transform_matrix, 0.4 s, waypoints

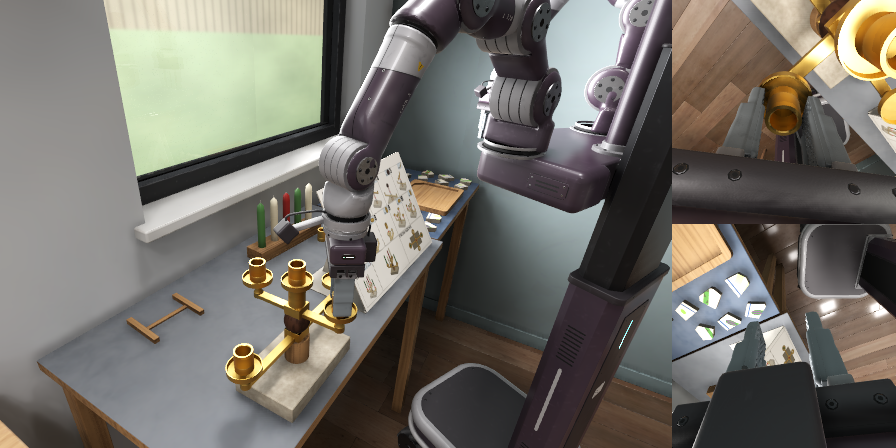R 320 -121 321, 0 -1 -100, -98 -18 0, 40. L 23 629 200, 0 0 -100, 87 -49 0, 36. Base. Camera -378 935 582, 73 -52 -44, -57 -82 5
right matrix: 0.180 -0.984 -0.001 0.320 -0.984 -0.180 -0.006 -0.121 0.006 0.002 -1.000 0.321; gripper: 0.040
left matrix: 0.487 0.874 0.001 0.023 0.874 -0.487 -0.002 0.629 -0.001 0.002 -1.000 0.200; gripper: 0.036
base: 0.000 0.000 0.000

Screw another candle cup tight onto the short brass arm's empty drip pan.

right matrix: 0.178 -0.984 0.003 0.319 -0.984 -0.178 0.003 -0.121 -0.002 -0.003 -1.000 0.321
left matrix: 0.641 0.768 0.003 0.023 0.768 -0.641 0.000 0.629 0.002 0.002 -1.000 0.200; gripper: 0.020
base: 0.000 -0.001 0.000
